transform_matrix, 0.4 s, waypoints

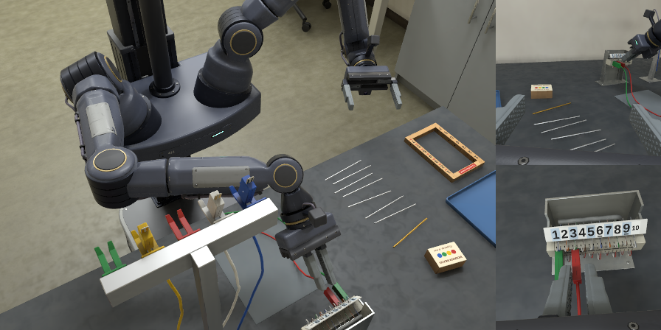R 709 13 137, 72 -1 -69, -1 -100 0, 13. L 395 401 176, 88 -48 -7, -48 -88 1, 110. Base. Camera 986 -323 936, -57 34 -75, 51 86 0
right matrix: 0.689 -0.007 0.724 0.709 -0.002 -1.000 -0.008 0.013 0.724 0.004 -0.689 0.137; gripper: 0.013
left matrix: 0.067 -0.477 0.876 0.395 -0.025 -0.879 -0.476 0.401 0.997 0.009 -0.071 0.176; gripper: 0.110
base: 0.000 0.000 0.000

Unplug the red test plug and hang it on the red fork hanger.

right matrix: 0.689 -0.007 0.724 0.718 -0.002 -1.000 -0.008 0.012 0.724 0.004 -0.689 0.128
left matrix: 0.066 -0.477 0.876 0.395 -0.026 -0.879 -0.476 0.401 0.997 0.008 -0.070 0.176
